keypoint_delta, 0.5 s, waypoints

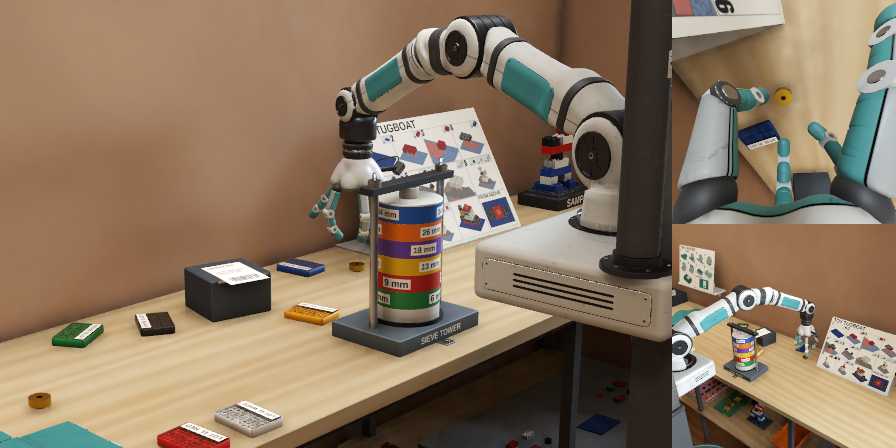R 43 561 2148, 0 100 -1, -40 -1 -91, 66, tips 0 -41 147, 113 -36 129, 24 33 147, -24 33 147, -113 -37 129. Base. Camera 646, 0 25 97, 100 0 0

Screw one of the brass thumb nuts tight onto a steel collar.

R500524500496499491504499510t500506500i500500500m497496500r503497500l500500500 B500500500
